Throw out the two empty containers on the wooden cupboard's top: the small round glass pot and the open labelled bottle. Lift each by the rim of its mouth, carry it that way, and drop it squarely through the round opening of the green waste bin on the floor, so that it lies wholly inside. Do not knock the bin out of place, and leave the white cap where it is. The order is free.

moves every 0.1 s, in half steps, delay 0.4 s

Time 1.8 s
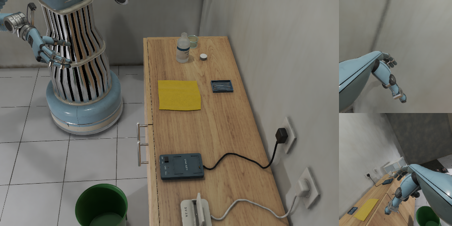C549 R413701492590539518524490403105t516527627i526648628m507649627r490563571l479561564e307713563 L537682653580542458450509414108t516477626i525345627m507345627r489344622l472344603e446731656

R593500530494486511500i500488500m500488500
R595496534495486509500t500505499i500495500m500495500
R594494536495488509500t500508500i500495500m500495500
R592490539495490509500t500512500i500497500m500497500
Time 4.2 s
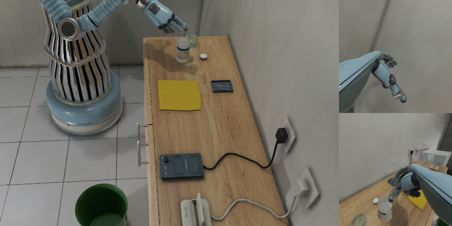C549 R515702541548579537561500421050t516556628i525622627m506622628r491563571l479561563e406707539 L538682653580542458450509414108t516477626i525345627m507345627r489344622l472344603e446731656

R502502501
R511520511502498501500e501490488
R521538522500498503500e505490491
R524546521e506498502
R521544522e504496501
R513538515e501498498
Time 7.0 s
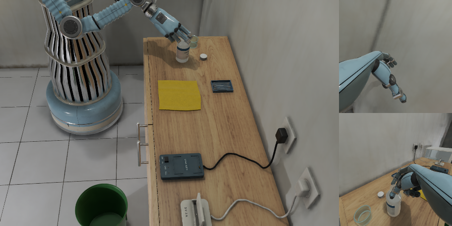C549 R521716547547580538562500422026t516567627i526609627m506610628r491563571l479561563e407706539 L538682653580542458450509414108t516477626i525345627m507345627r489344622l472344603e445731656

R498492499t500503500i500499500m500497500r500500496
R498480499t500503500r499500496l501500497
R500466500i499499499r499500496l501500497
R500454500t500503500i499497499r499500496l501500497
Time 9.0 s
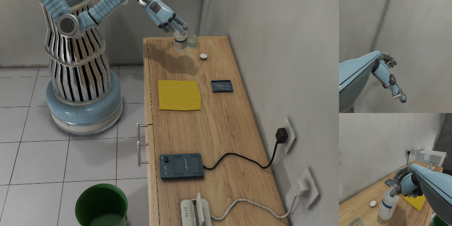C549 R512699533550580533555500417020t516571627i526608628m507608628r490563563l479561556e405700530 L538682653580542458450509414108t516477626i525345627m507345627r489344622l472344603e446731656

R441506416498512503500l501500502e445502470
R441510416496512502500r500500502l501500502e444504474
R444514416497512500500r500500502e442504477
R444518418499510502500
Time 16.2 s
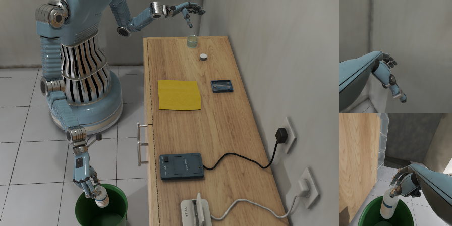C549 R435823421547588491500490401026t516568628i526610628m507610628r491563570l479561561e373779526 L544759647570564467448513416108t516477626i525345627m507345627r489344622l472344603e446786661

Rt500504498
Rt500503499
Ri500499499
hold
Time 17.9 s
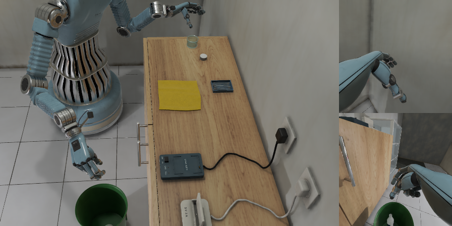C549 R442789431552585510524497403032t516565627i526613627m507614628r491563571l479560563e356768515 L544759647570564467448513416108t516477626i525345627m507345627r489344622l472344603e446786661

R540420559505486497500
R542424560505486497500
R545428566502486497500
R547430567502486497500
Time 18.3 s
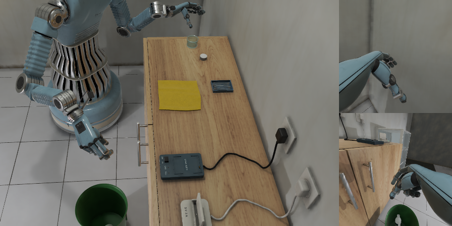C549 R449770443552583520536500407032t516565627i526613627m507614628r491563571l479560563e355763510 L544759647570564467448513416108t516477626i525345627m507345627r489344622l472344603e446786661

R547434570505486497500
R550438572504486498500
R552440573502488497500
R552444573502488497500
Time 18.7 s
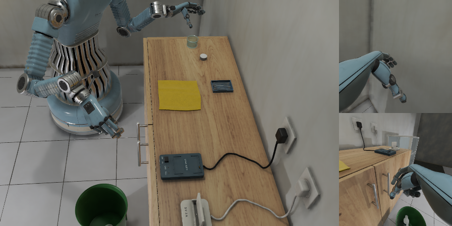C549 R460753459552581527546501411032t516565627i526613627m507614628r491563571l479560563e360759506 L544759647570564467448513416108t516477626i525345627m507345627r489344622l472344603e446787661

R552448576504488498500
R554450578504490498500
R554454578502490497500
R555458579502490497500
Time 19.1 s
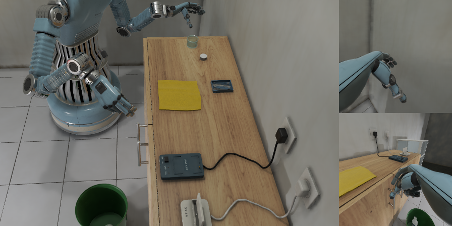C549 R470741473551580533552502415032t516565627i526613627m507614628r491563571l479560563e371755501 L544759647570564467448513416108t516477626i525345627m507345627r489344622l472344603e446787661

R556462582502490497500
R557464583501490498500
R557468583501490498500
R558470581501490498500
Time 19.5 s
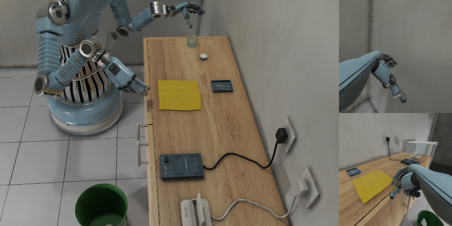C549 R483731490550578538558503419032t516565627i526613627m507614628r491563571l479560563e385750498 L544759647570564467448514416108t516477626i525345627m507345627r489344622l472344603e446787661

R560474582501492498500
R560478585502492497500
R560482585502492497500
R560484585501492498500e568478530
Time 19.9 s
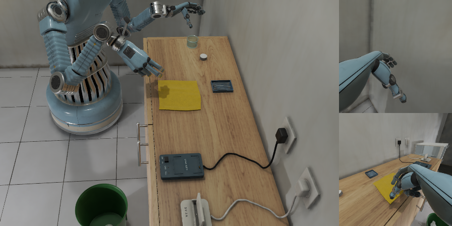C549 R495724509547577542564503423032t516565627i526613627m507614628r491563571l479560563e403746499 L544759647570564467448513416108t516477626i525345627m507345627r489344622l472344603e446787661

R560488585500492497500
R560492585500492497500
R560498585501494498500
R560500585501494498500
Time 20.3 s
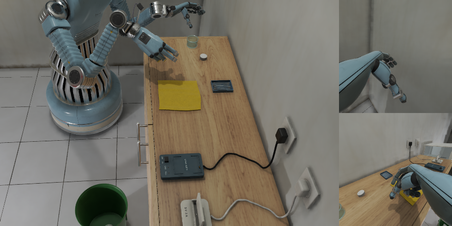C549 R509720528546576546568503427032t516565627i526613627m507614628r491563571l479560563e420741506 L544759647570564467448513416108t516477626i525345627m507345627r489344622l472344603e446786661

R560504585500494497500
R561510584500494497500e544488547
R556516577500494497500
R548520565500494497500
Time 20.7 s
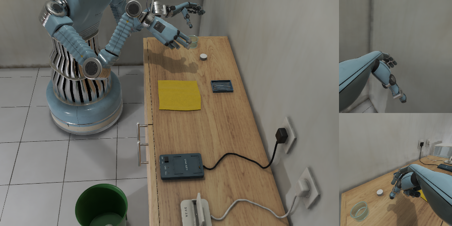C549 R523720547544576548572503431032t516565627i526613627m507614628r491563571l479560563e434737516 L544759647570564467448513416108t516477626i525345627m507345627r489344622l472344603e446786661

R536520548498496499500
R525518533498496499500e510492513
R512512517e502486494
R503506502e499488489
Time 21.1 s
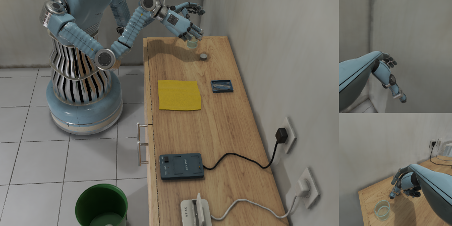C549 R535723564542576549575501434032t516565627i526613627m507614628r491563571l479560563e443735527 L544759647570564467448513416108t516477626i525345627m507345627r489344622l472344603e446787661

hold
hold
hold
hold
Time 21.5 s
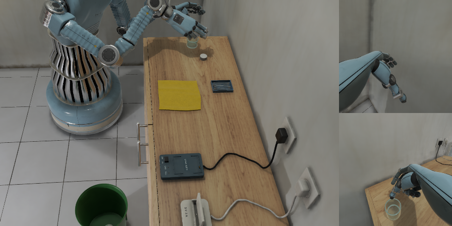C549 R539726568542576549576500435032t516565627i526613627m507614628r491563571l479560563e444733527 L544759647570564467448513416108t516477626i525345627m507345627r489344622l472344603e446787661

R498520499
R498540499500502500500
R498548499
R499546502
R498540499
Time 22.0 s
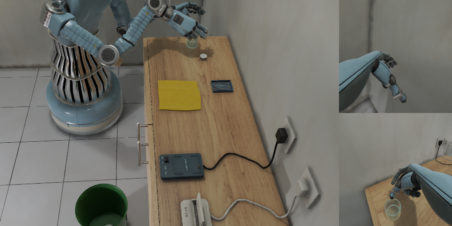C549 R539727568542576550576500435032t516565627i526613627m507614628r491563571l479560563e443734527 L544759647570564467448513416108t516477626i525345627m507345627r489344622l472344603e446786661

R498530499
R498516499
R500508500
R499504502
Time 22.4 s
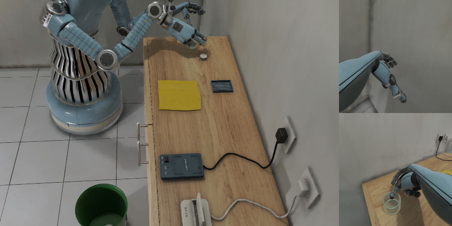C549 R539738568542576549576500435032t516565627i526613627m507614628r491563571l479560563e440741527 L544759647570564467448513416108t516477626i525345627m507345627r489344622l472344603e446787661

hold
hold
R500498500
Rt500504500i500495500m500495499e501492496
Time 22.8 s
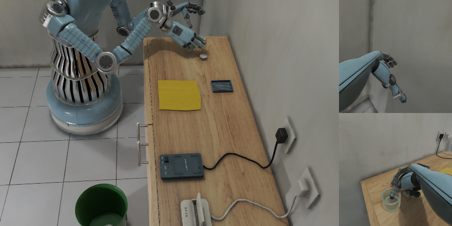C549 R539740568542576549576500435032t516565627i526613627m507614628r491563571l479560563e439743527 L544759647570564467448513416108t516477626i525345627m507345627r489344622l472344603e446787661

Rt500505501
Ri500495500m500495499
Rt500506499i500495500m500495500
Ri500495500m500495500
Ri500495500m500495501
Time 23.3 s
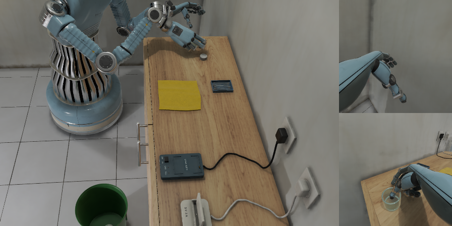C549 R539740568542576549576500435028t516567627i526610627m507611627r491563571l479560563e440742527 L544759647570564467448513416108t516477626i525345627m507345627r489344622l472344603e446786661

Ri499494500m500495500
Ri499494500m500495500
Ri500495500m500495500
Rt500504499i500495500m500495500
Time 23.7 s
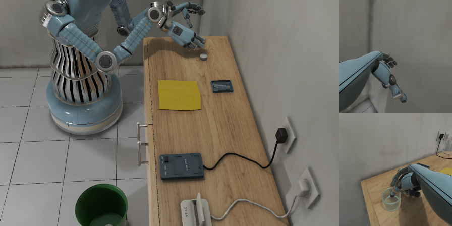C549 R539740568542576549576500435015t516573626i526604627m507605627r491563571l479560563e439742527 L544759647570564467448513416108t516477626i525345627m507345627r489344622l472344603e446786661

Rt500505500i500496500m500495500
Ri500496500m500495500
Rt500502500i500499500m500500501
Rt500500499m500500499l501500499
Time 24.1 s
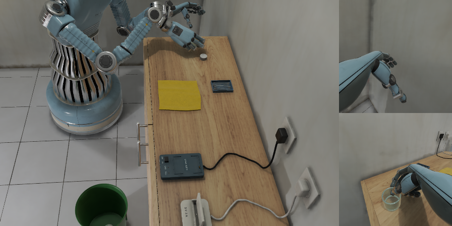C549 R539740568542576549576500435007t516575626i526598627m507599627r491563571l479560563e439742527 L544759647570564467448513416108t516477626i525345627m507345627r489344622l472344603e446786661

Rt500503498i499498499m500499499r499500496l501500497
Rt501505497i499496498m500497498l501500496
R500496500t501505498
R500486500t501505499i499496499m499496499r500500496l501500496
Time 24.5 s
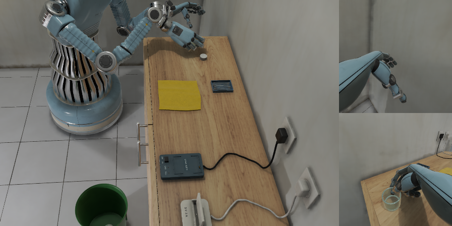C549 R539740568542576549576500435001t516578627i526595628m507595628r491563571l479560563e439742527 L544759647570564467448513416108t516477626i525345627m507345627r489344622l472344603e446786661

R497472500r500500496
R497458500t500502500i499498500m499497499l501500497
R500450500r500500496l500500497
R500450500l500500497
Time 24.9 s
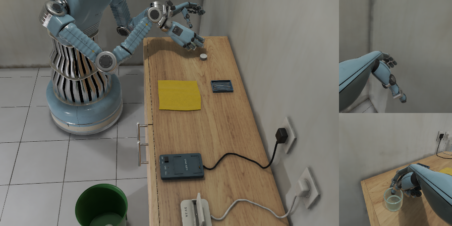C549 R539740568542576549576500435000t516579625i525594627m507596627r490563567l479561559e440741527 L544759647570564467448513416108t516477626i525345627m507345627r489344622l472344603e446786661

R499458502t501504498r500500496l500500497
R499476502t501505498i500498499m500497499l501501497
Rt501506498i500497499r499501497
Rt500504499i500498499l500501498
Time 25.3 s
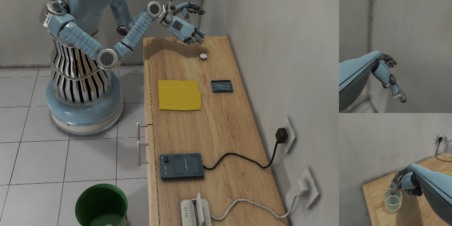C549 R539731568542576549576500435000t516578626i525593627m506595627r491562563l479561555e443736527 L544759647570564467448513416108t516477626i525345627m507345627r489344622l472344603e446786661

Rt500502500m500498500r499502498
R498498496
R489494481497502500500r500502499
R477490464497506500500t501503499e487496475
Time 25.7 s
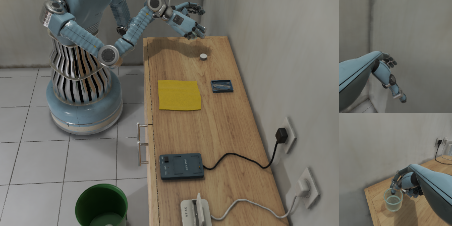C549 R539726568542576549576500435000t516579625i525593627m506595627r491563559l479562552e444734528 L544759647570564467448513416108t516477626i525345627m507345627r489344622l472344603e446786661

R465484447500510500500e478498463
R457482431500512500500e471500457
R450482421500512500500t500505499m500497499
R445482414499514502500
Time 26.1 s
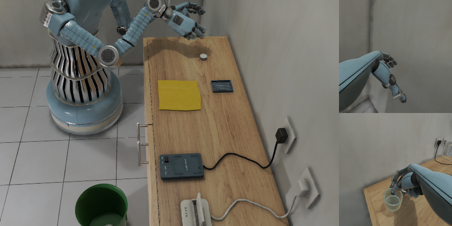C549 R537726565543577548575500434000t516578626i525593627m506595627r490564558l478562551e442734525 L544759647570564467448513416108t516477626i525345627m507345627r489344622l472344603e446786661

R442486412499516502500i499498499m500496498
R442488412499516502500e453500453
R442492412499516502500e449500452
R443494410499516502500e448502456
